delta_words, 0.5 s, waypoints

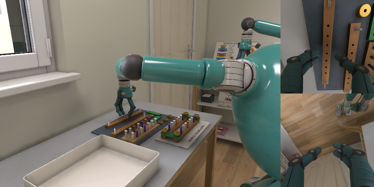R 612 200 1305, 0 100 0, -80 0 -60, 30, tips 0 -24 145, 12 23 147, -12 23 147. L -84 401 1067, 0 100 0, 76 0 -65, 39, tips 0 28 145, 12 -27 146, -12 -28 146. Base. Camera 445, -1 27 96, 100 2 0

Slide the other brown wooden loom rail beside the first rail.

R right 0t500500500i500500500m500500500 L down 22 tipaway 0 open 1t500500500i500500500m500500500
